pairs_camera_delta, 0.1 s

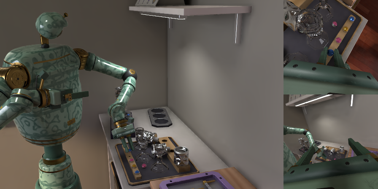R -246 -7 1136, 75 -14 65, 66 9 -75, 110. L -63 282 1538, 35 92 -19, -81 19 -56, 21. Base. Camera 784, -3 -95 -30

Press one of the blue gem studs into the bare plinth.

R: position x=+0 y=+0 z=+0 | L: position x=+6 y=-51 z=+3 rotation rx=-0.1 ry=-3.2 rz=-1.1 grip=-21 | base forward=+0 left=+0 turn_left=+0.0
